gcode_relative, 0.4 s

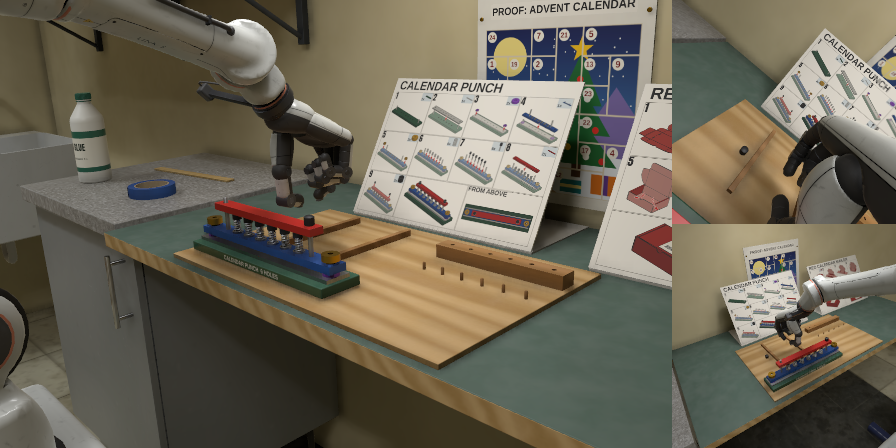R 632 98 948, 2 0 -100, 99 10 2, 15, tips 24 41 154, 25 93 157, 8 61 105, -14 58 92, -31 56 81. Base. Camera -57 -750 1229, 63 72 -28, 74 -67 -5

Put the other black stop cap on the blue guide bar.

G91 G1 X49.9 Y62.9 Z-37.6 A-0.1 B0.0 C-4.7 S14.7
M100 (ring) 0.0 -1.1 1.5
M100 (little) -0.1 -0.1 2.2
